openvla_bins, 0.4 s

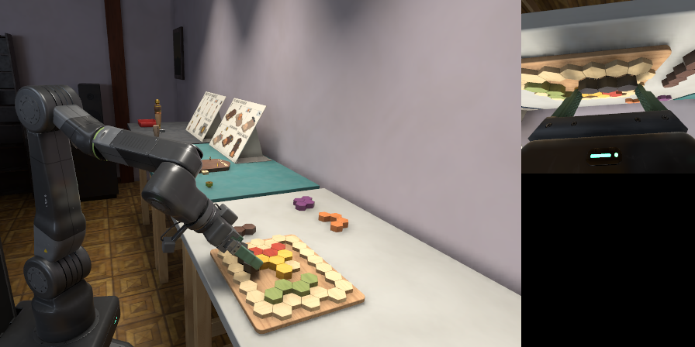R -32 167 738, 62 61 49, -41 -28 87, 100. Camera 1245, 3 -96 -29

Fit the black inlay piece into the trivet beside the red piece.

128 135 130 128 128 128 209
